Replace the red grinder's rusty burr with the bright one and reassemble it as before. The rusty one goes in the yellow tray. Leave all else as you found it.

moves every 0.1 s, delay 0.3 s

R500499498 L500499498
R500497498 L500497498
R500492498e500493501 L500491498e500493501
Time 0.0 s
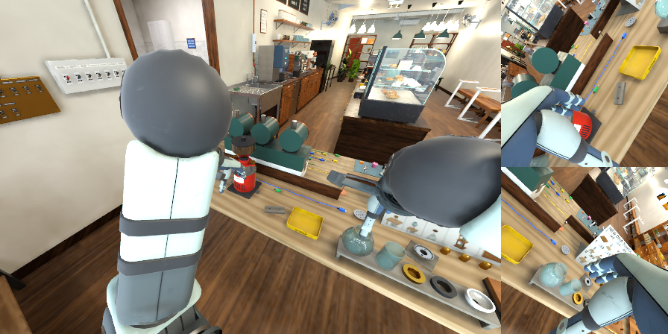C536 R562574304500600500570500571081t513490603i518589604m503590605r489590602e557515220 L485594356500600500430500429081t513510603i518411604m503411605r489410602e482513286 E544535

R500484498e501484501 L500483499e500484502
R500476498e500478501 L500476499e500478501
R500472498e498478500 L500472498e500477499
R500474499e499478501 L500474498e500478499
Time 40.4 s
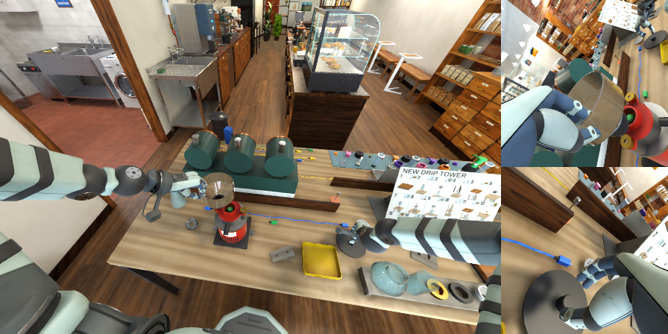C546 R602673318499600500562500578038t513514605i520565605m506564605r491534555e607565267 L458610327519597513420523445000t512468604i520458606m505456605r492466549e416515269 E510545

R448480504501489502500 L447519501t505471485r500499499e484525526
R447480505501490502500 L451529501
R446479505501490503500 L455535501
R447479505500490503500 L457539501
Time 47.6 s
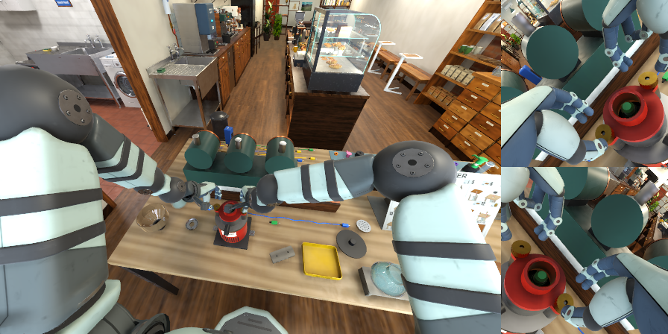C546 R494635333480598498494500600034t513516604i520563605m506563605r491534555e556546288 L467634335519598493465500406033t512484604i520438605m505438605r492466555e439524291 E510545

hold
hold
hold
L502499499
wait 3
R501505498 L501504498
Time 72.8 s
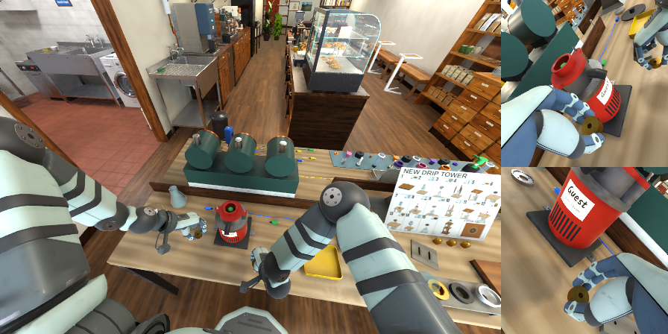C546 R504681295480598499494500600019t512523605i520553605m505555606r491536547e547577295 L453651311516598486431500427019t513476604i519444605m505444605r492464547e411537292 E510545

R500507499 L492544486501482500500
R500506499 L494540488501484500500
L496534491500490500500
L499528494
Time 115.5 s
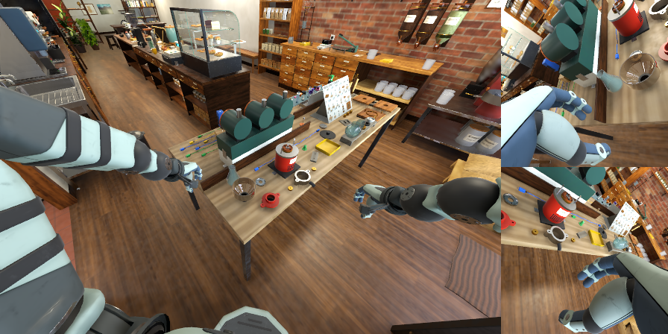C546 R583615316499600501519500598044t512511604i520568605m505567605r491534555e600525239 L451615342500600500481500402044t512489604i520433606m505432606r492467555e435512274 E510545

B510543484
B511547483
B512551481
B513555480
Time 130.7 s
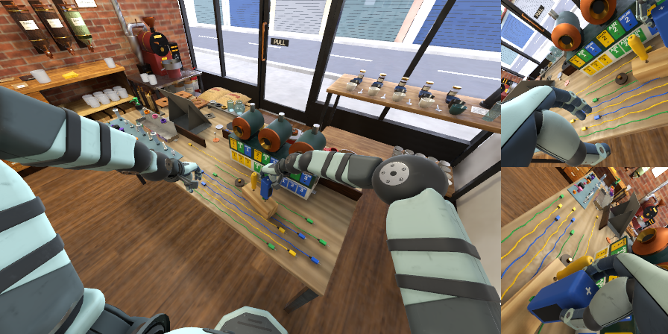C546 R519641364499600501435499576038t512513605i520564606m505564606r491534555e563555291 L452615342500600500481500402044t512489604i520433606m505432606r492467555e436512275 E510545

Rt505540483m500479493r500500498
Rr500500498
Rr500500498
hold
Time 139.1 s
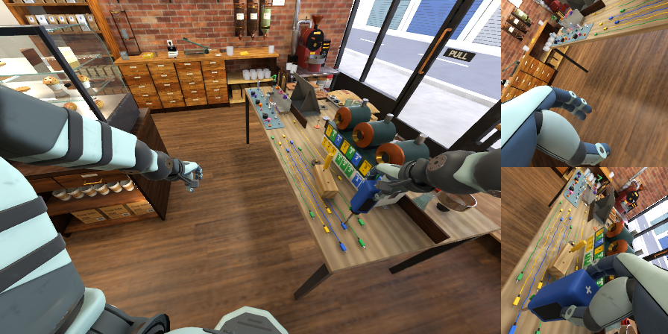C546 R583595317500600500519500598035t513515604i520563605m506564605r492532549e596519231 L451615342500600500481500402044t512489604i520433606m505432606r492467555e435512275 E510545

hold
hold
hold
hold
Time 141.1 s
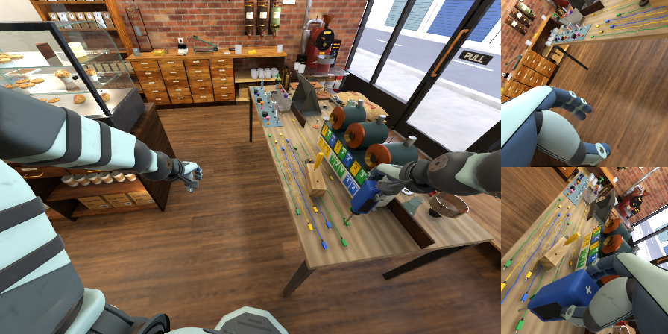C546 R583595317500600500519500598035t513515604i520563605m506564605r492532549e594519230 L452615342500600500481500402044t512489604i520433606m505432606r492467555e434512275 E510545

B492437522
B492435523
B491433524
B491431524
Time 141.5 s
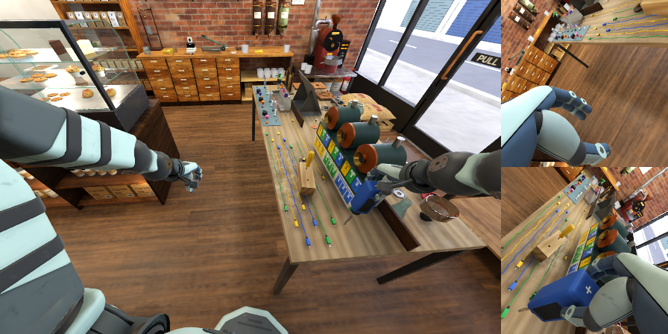C546 R583595317500600500519500598035t513515604i520563605m506564605r492532549e594519230 L452615342500600500481500402044t512489604i520433606m505432606r492467555e433512276 E510545

B491430524
B491429525
B491428525
B491429525
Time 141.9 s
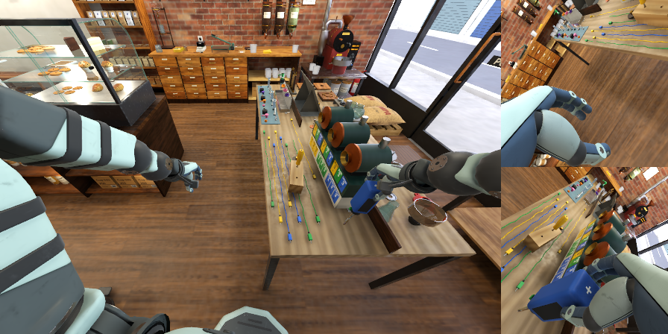C546 R583595317500600500519500598035t513515604i520563605m506564605r492532549e593519230 L452615342500600500481500402044t512489604i520433606m505432606r492467555e433512276 E510545

B491429525
B491430525
B491430525
B492431524
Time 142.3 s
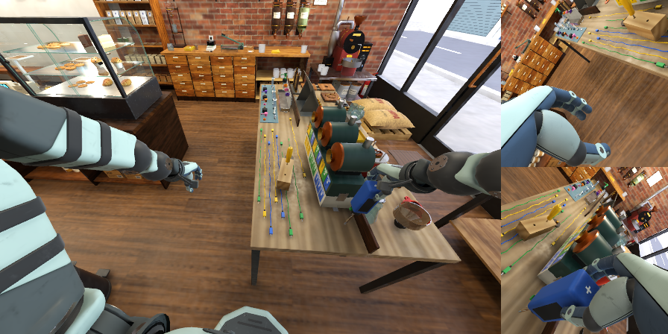C546 R583595317500600500519500598035t513515604i520563605m506564605r492532549e593519230 L451615342500600500481500402044t512489604i520433606m505432606r492467555e432512276 E510545

B492433524
B492435522
B492437522
B492440521
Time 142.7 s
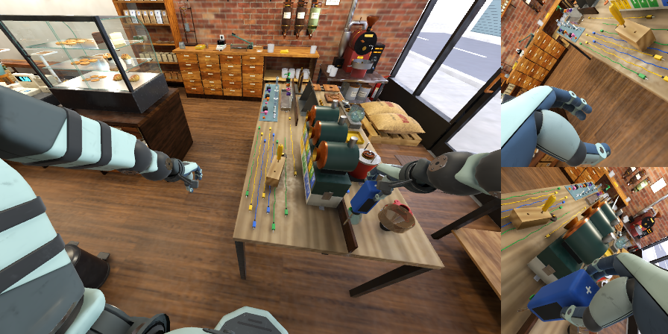C546 R583595317500600500519500598035t513515604i520563605m506564605r492532549e593519230 L451615342500600500481500402044t512489604i520433606m505432606r492467555e433512276 E510545

B492445520
B493447518
B494450518
B494454516
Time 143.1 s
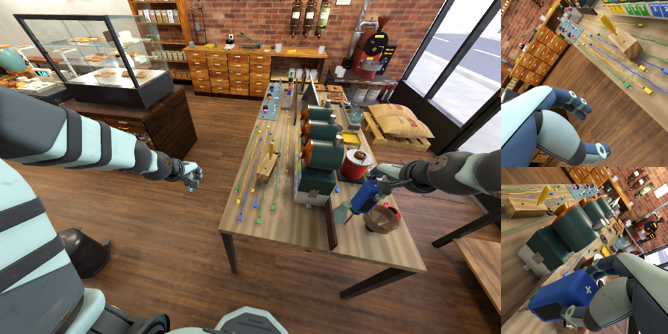C546 R583595317500600500519500598035t513515604i520563605m506564605r492532549e593519230 L451615342500600500481500402044t512489604i520433606m505432606r492467555e432512276 E510545

B494459515
B495463513
B496468511
B496472509
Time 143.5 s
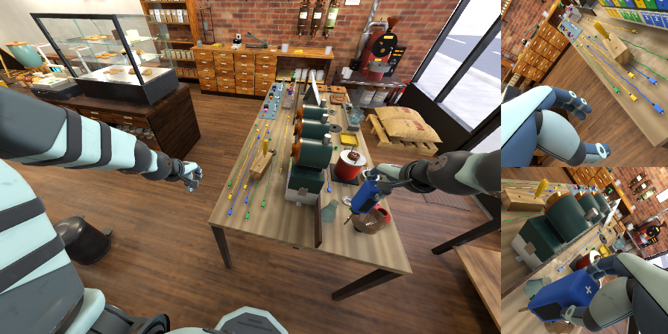C546 R583595317500600500519500598035t513515604i520563605m506564605r492532549e594519230 L451615342500600500481500402044t512489604i520433606m505432606r492467555e433512276 E510545

B496477508
B497482507
B498488505
B499493503
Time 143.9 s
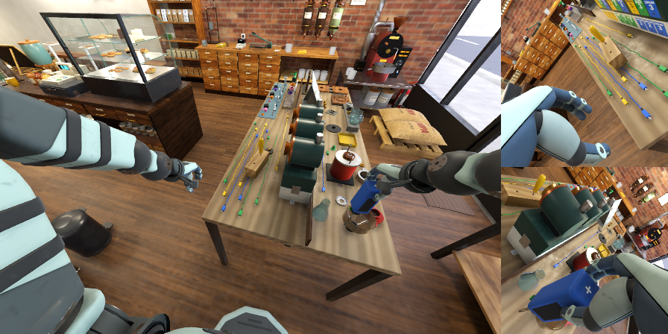C546 R583595317500600500519500598035t513515604i520563605m506564605r492532549e595519230 L451615342500600500481500402044t512489604i520433606m505432606r492467555e434512275 E510545

B500497501
B500496501
B499492502
B498487505
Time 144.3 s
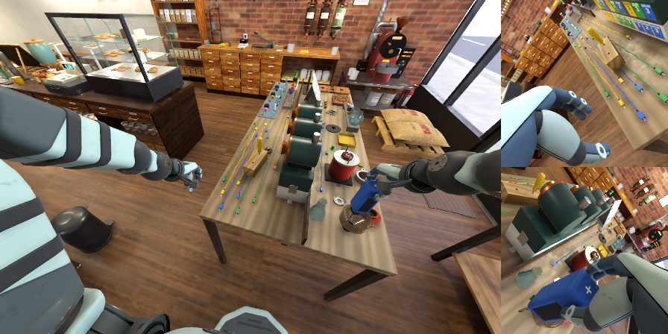C546 R583595317500600500519500598035t513515604i520563605m506564605r492532549e595519230 L451615342500600500481500402044t512489604i520433606m505432606r492467555e434512275 E510545

B497482507
B496476508
B496471509
B495466511
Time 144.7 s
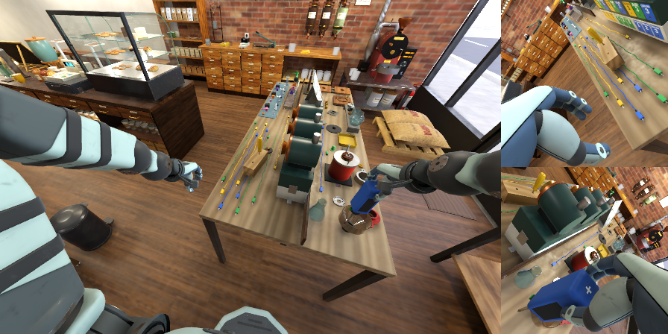C546 R583595316500600500519500598035t513515604i520563605m506564605r492532549e597519229 L452615341501600500481500402044t512489604i520433606m505432606r492467555e436512274 E510545

B495462514
B494458515
B494454516
B493450517
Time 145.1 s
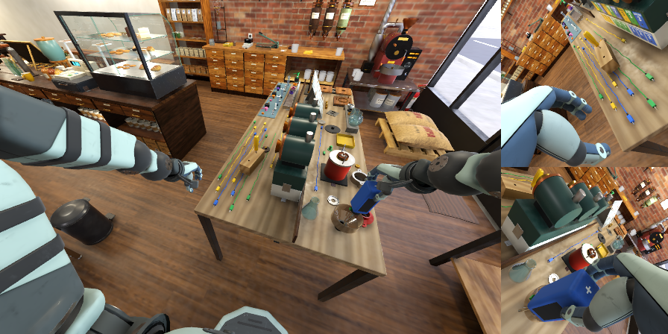C546 R583595317500600500519500598035t513515604i520563605m506564605r492532549e595519230 L452615342500600500481500402044t512489604i520433606m505432606r492467555e434512275 E510545

B493446519
B492443520
B492440521
B491437522
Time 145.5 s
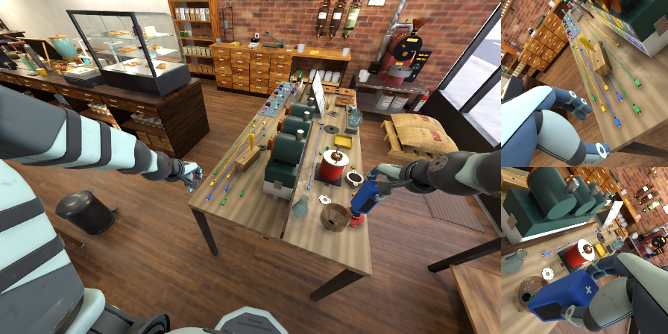C546 R583595317500600500519500598035t513515604i520563605m506564605r492532549e594519230 L452615342500600500481500402044t512489604i520433606m505432606r492467555e434512275 E510545

B491435522
B491433523
B491432524
B491430525
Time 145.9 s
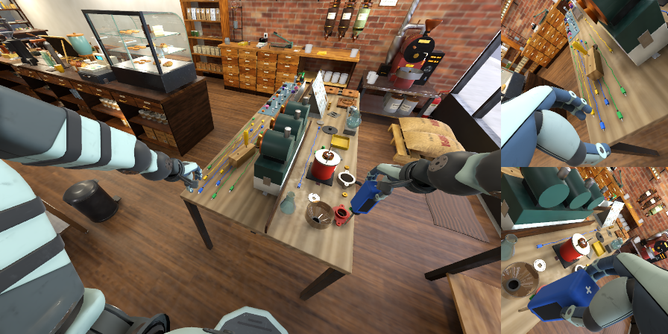C546 R583595317500600500519500598035t513515604i520563605m506564605r492532549e593519230 L452615342500600500481500402044t512489604i520433606m505432606r492467555e433512276 E510545

B491429525
B491429525
B491429525
B491429524
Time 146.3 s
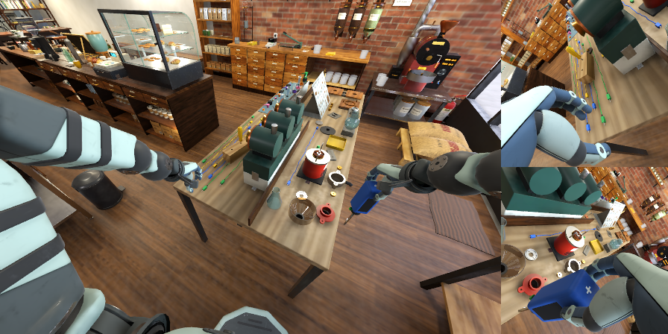C546 R583595317500600500519500598035t513515604i520563605m506564605r492532549e593519230 L452615342500600500481500402044t512489604i520433606m505432606r492467555e433512276 E510545

B491430524
B491430524
B491432524
B491434523
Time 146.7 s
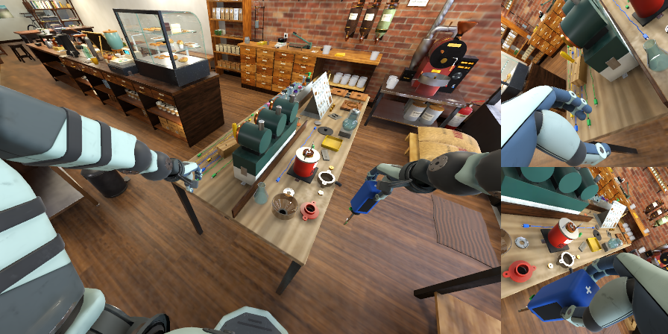C546 R583595317500600500519500598035t513515604i520563605m506564605r492532549e593519230 L451615342500600500481500402044t512489604i520433606m505432606r492467555e432512276 E510545

B491436522
B492438521
B492442520
B493445520
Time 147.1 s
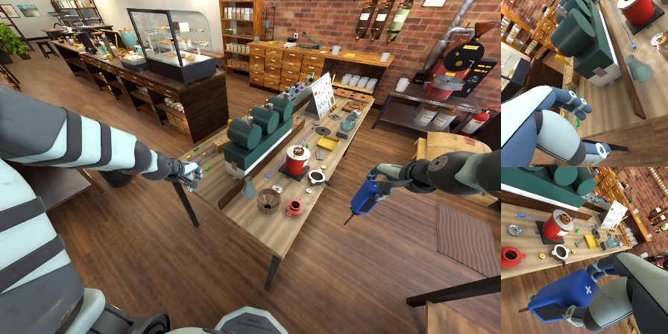C546 R583595317500600500519500598035t513515604i520563605m506564605r492532549e593519230 L451615342500600500481500402044t512489604i520433606m505432606r492467555e432512276 E510545

B493449518
B494452517
B494456515
B494460514
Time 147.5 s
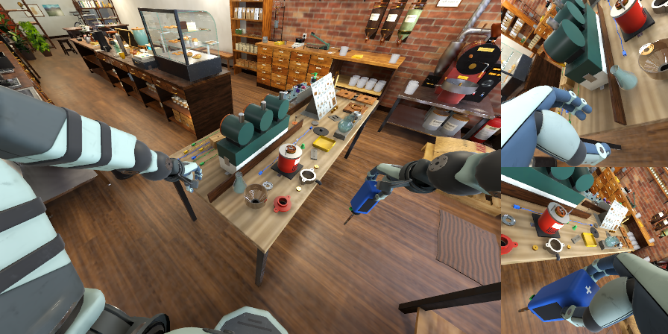C546 R583595317500600500519500598035t513515604i520563605m506564605r492532549e593519230 L451615342500600500481500402044t512489604i520433606m505432606r492467555e433512276 E510545

B495464512
B495469511
B496474509
B497479508
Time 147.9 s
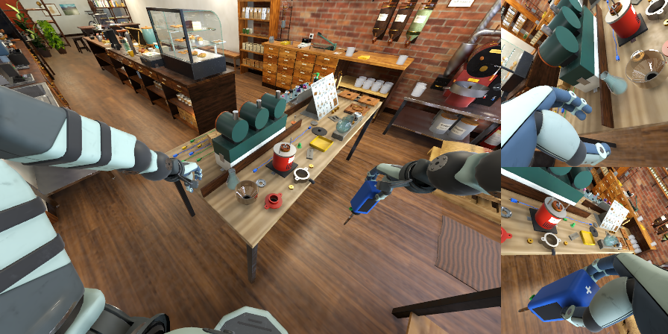C546 R583595317500600500519500598035t513515604i520563605m506564605r492532549e594519230 L451615342500600500481500402044t512489604i520433606m505432606r492467555e433512275 E510545

B498484506
B499490504
B499495501
hold
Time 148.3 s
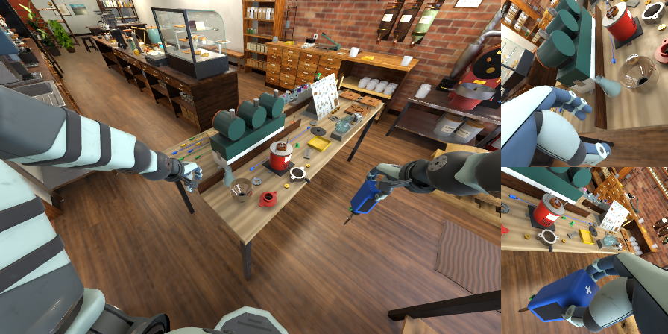C546 R583595317500600500519500598035t513515604i520563605m506564605r492532549e595519230 L451615342500600500481500402044t512489604i520433606m505432606r492467555e434512275 E510545

hold
hold
hold
hold
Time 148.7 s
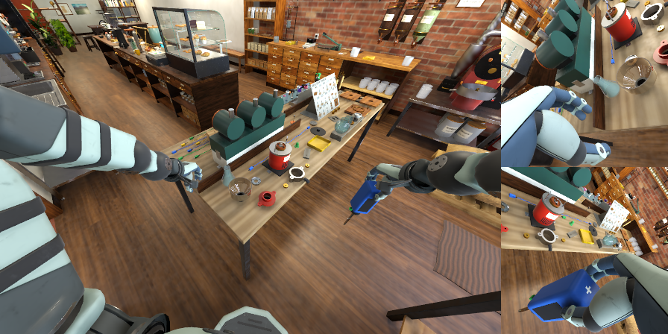C546 R583595317500600500519500598035t513515604i520563605m506564605r492532549e596519230 L451615342500600500481500402044t512489604i520433606m505432606r492467555e435512274 E510545

hold
B501498502
B504494504
B507488507
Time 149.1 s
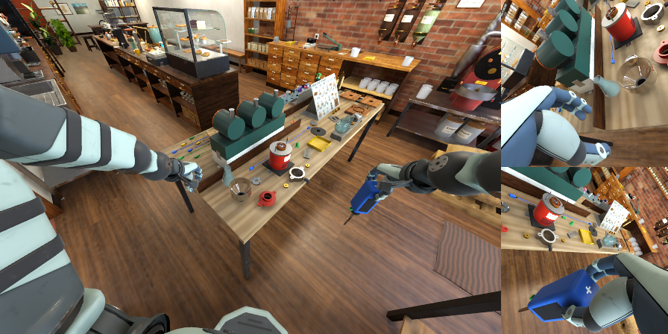C546 R583595317500600500519500598035t513515604i520563605m506564605r492532549e596519229 L451615342500600500481500402044t512489604i520433606m505432606r492467555e435512274 E510545

B509484510
B512479513
B514475516
B517471518
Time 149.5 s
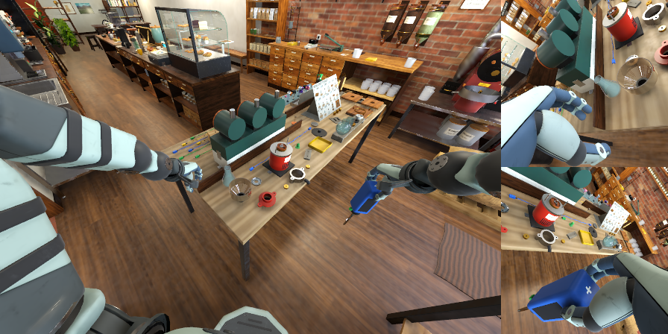C546 R584595317500600500519500598035t513515604i520563605m506564605r492532549e597519229 L452615342501600500481500402044t512489604i520433606m505432606r492467555e436512275 E510545

B519468521
B522464523
B524460526
B526456528
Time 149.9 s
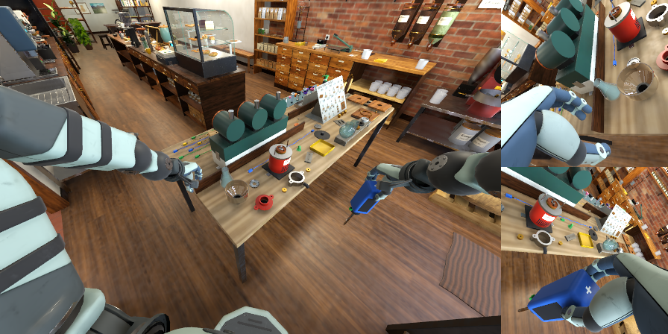C546 R583595317500600500519500598035t513515604i520563605m506564605r492532549e595519229 L452615342500600500481500402044t512489604i520433606m505432606r492467555e434512274 E510545

B528453531
B530450533
B532447534
B534444536
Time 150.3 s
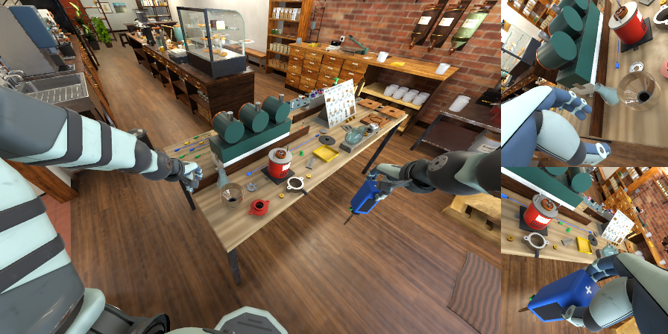C546 R583595317500600500519500598035t513515604i520563605m506564605r492532549e594519228 L452615342500600500481500402044t512489604i520433606m505432606r492467555e434512274 E510545

B536442538
B537441539
B538439540
B539437541
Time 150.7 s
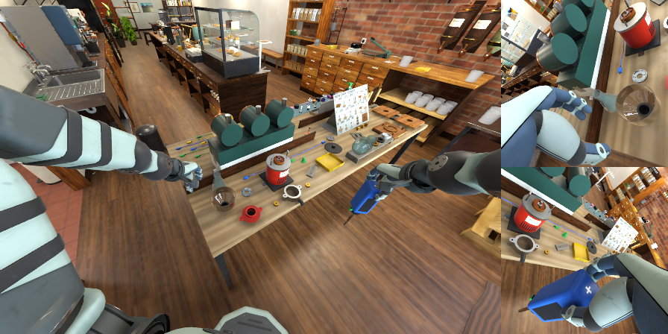C546 R583595317500600500519500598035t513515604i520563605m506564605r492532549e593519228 L452615342500600500481500402044t512489604i520433606m505432606r492467555e433512275 E510545

B540435542
B540434543
B541433543
B541433544
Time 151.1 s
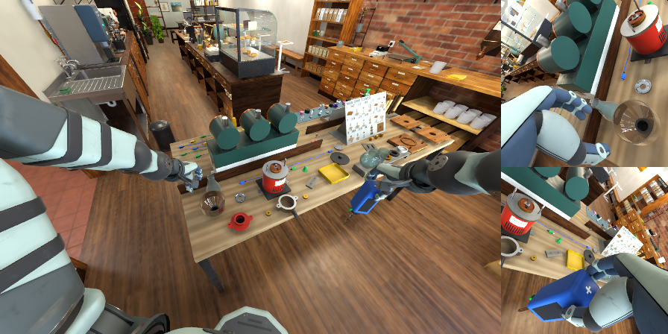C546 R583595317500600500519500598035t513515604i520563605m506564605r492532549e593519227 L452615342500600500481500402044t512489604i520433606m505432606r492467555e433512274 E510545

B541433544
B541434544
B541434543
B541435542
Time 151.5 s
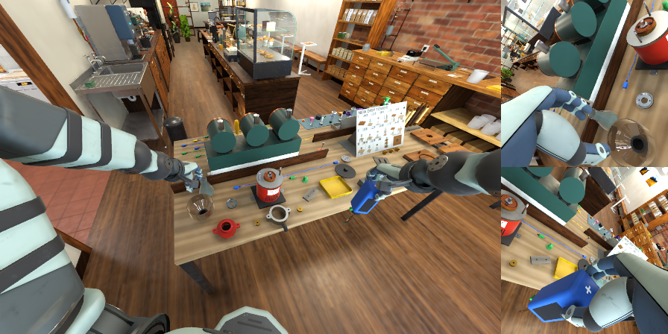C546 R583595317500600500519500598035t513515604i520563605m506564605r492532549e592519227 L451615342500600500481500402044t512489604i520433606m505432606r492467555e432512275 E510545

B540436542
B538438541
B537439540
B536440538
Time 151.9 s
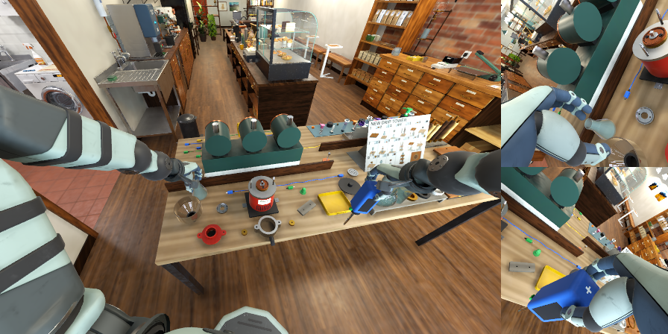C546 R583595317500600500519500598035t513515604i520563605m506564605r492532549e593519227 L451615342500600500481500402044t512489604i520433606m505432606r492467555e432512274 E510545

B535443537
B533445535
B531448534
B530451532
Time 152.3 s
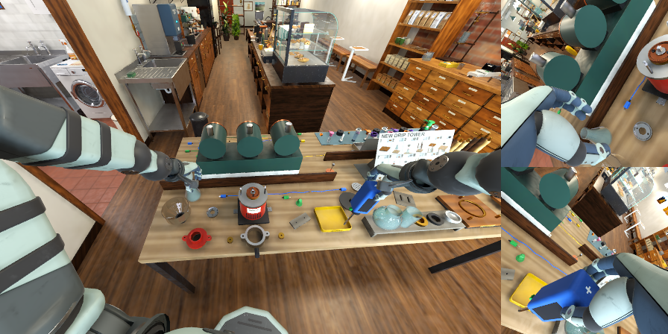C546 R583595317500600500519500598035t513515604i520563605m506564605r492532549e593519227 L451615342500600500481500402044t512489604i520433606m505432606r492467555e433512274 E510545

B528454530
B526457527
B523461525
B521465523
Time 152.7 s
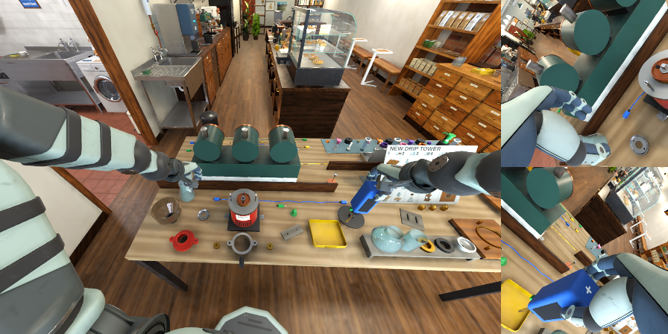C546 R583595317500600500519500598035t513515604i520563605m506564605r492532549e593519227 L451615342500600500481500402044t512489604i520433606m505432606r492467555e433512274 E510545

B518469520
B516473518
B513477515
B511481512
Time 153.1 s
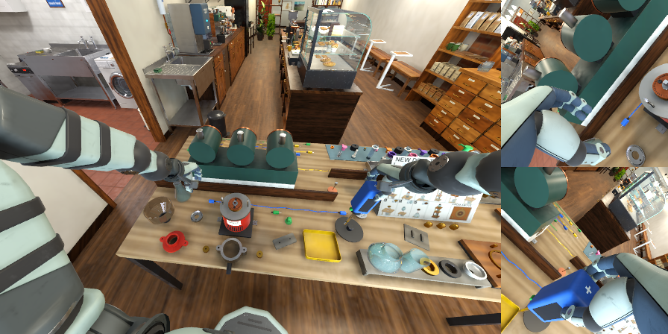C546 R583595316500600500519500598035t513515604i520563605m506564605r492532549e594519228 L451615342500600500481500402044t512489604i520433606m505432606r492467555e433512274 E510545

B508486509
B506490506
B503495503
hold
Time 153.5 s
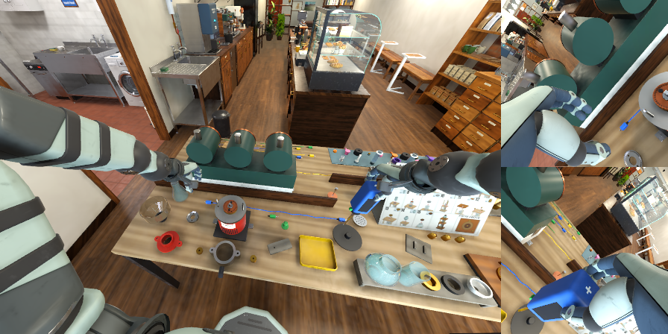C546 R583595316500600500519500598035t513515604i520563605m506564605r492532549e595519228 L451615342500600500481500402044t512489604i520433606m505432606r492467555e434512274 E510545

hold
R493497500500498500500 L498499499499500498500t500501500i500498500m500498500
R489498502500496500500 L500498501498499496500t500505500i500495500m500495500
R480498506500492500500 L501498504496498493500t500508500i500492500m500492500
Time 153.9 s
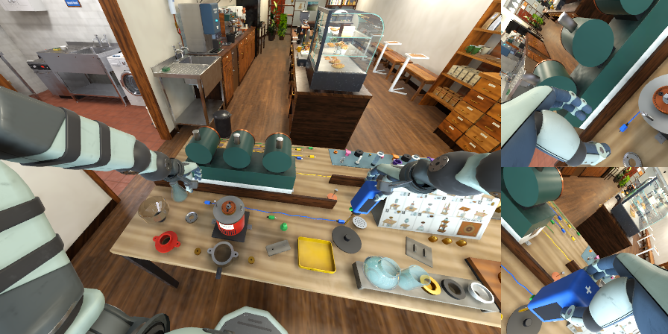C546 R583595316500600500519500598035t513515604i520563605m506564605r492532549e596519229 L451615341500600500481500402044t512489604i520433606m505432606r492467555e435512274 E510545

R471497508500488500500 L502497505494498490500t500510500i500490500m500490500
R462496511500485500500 L502496506492498486500t500511500i500489500m500489500
R456495512500483500500 L502495507492497484500t500512500i500489500m500489500
R452495513500481500500 L501495507491496483500t501511499i500490499m500489500
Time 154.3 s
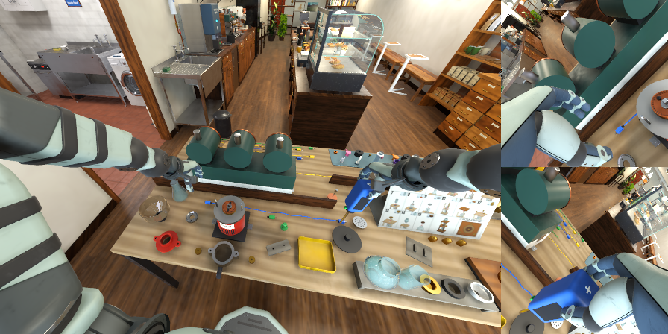C546 R577595319500600500511500599035t513515604i520563605m506564605r492532549e595519231 L452614343507600495483497402056t512495604i520426606m505426606r492467555e433512275 E510545

R452495512500481500500 L502495506491497483500
R453495513500481500500 L504495507491497483500
R454495513500481500500 L504495507491497484500t500501500
R454496513501481501500 L504495507491496484500
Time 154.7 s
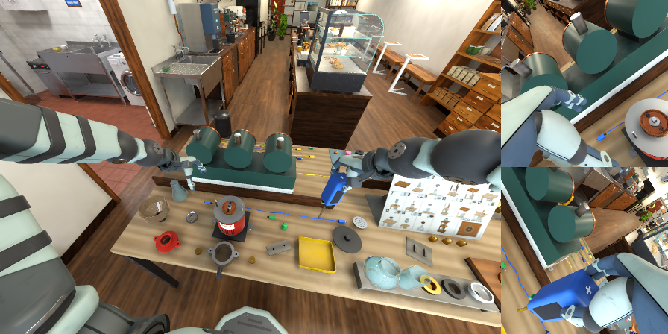C546 R560593324500600500486500599035t513515604i520563605m506564605r492532549e591517239 L454612345530594484485488402081t513509604i520412605m506412606r492467555e424516277 E510545

R454496512501481501500 L504496506491496483500
R454495512500481500500 L504496506491497483500
R455495512500481500500 L504496506491497483500
R454495513500481500500 L504496506491496483500
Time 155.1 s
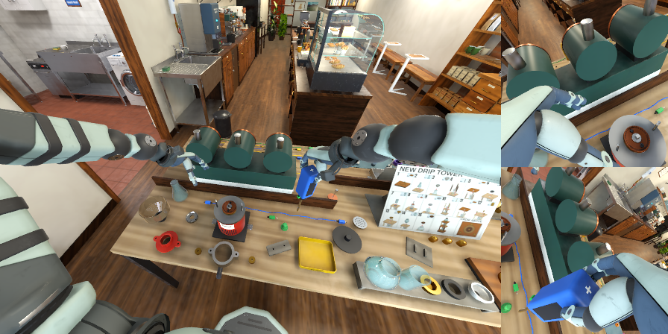C546 R541592331500600501459499591035t513515604i520563605m506564605r492532549e583516248 L457610348551582474486478403081t513511603i520413605m506410606r492467555e415523280 E510545

R455495513500481501500 L505496506491496484500
R455495512500481501500 L506495506491497484500
R457496512500481501500 L506496506491497484500
R457496512501481500500 L506496506491497483500
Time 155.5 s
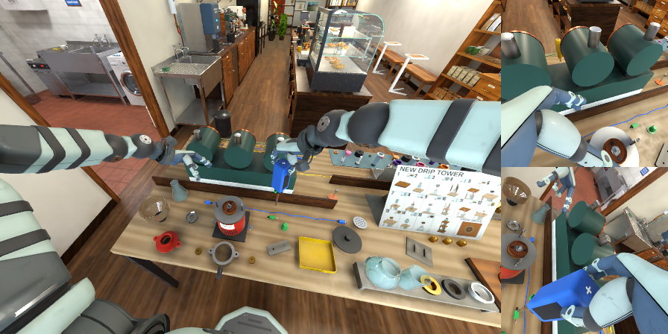C546 R522590337500600500436500577035t513515604i520563605m506564605r492532549e574518259 L459608351571563467484468406081t513511603i520413605m506410606r492467555e406532283 E510545

R456496512501482500500 L505496505491497484500
R454495512500482501500 L505497504492497485500
R455496511500482501500 L505497503494497488500
R460496510500483501500 L504497502495498491500
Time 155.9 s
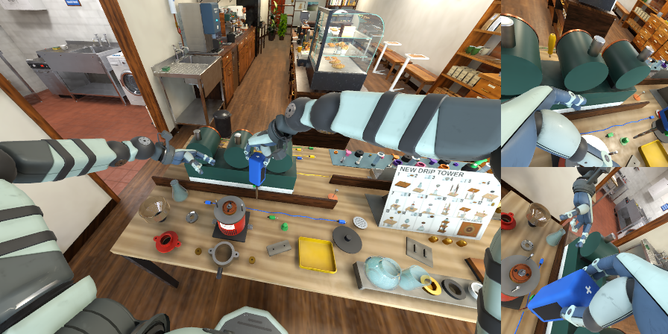C546 R503589343500600500418500557035t513515604i520563605m506564605r492532549e563522269 L462606354584539463479460411081t513511603i520413605m506410606r492467555e400543287 E510545

R468497509501486500500 L503497500497499495500
R478497506501490500500 L502498499499499497500
R488497502501494500500
R496497500500498501500
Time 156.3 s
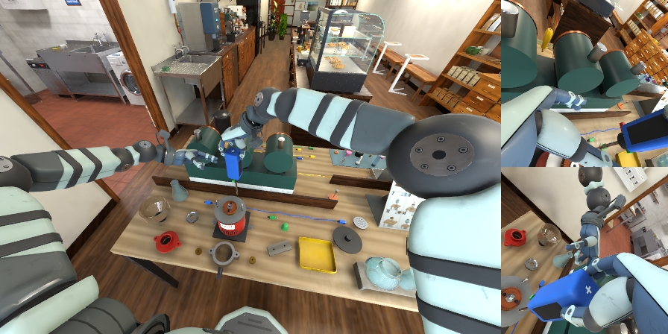C546 R486588348500600500406500534035t513515604i520563605m506564605r492532549e550531279 L463604356590522463475455414081t513511603i520413605m506410606r492467555e397551288 E510545

hold
hold
R501499498
hold
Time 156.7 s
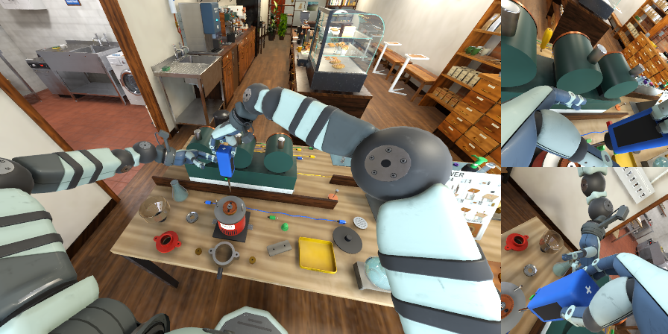C546 R481588350500600500404499527035t513515604i520563605m506564605r492532549e543537282 L463604356591520463475455414081t513511603i520413605m506410606r492467555e396553289 E510545

hold
hold
hold
hold
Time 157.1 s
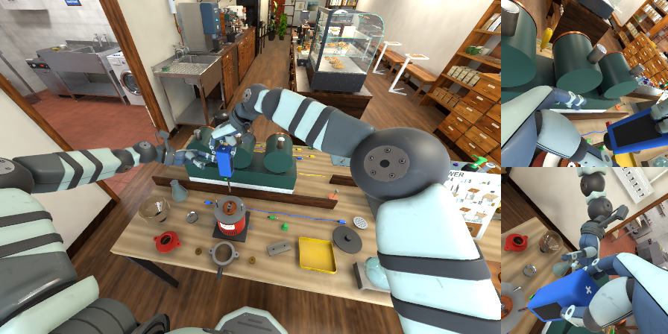C546 R480588351499600500404499527035t513515604i520563605m506564605r492532549e543537282 L463604356591520463475455414081t513511603i520413605m506410606r492467555e396553289 E510545

hold
R503498497 L502499497
R504498497 L503498497
hold
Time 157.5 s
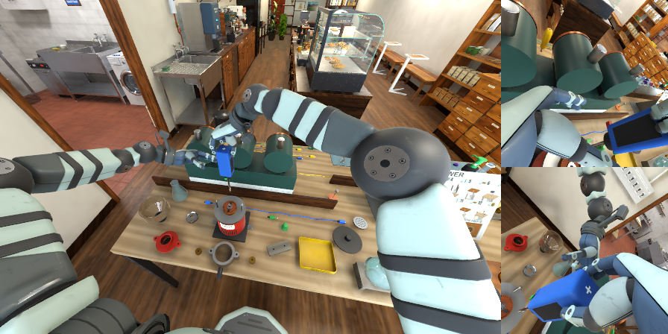C546 R480588351499600500404499527035t513515604i520563605m506564605r492532549e543537282 L463604356591521463475455414081t513511603i520413605m506410606r492467555e396553289 E510545

hold
hold
hold
Lm500502500
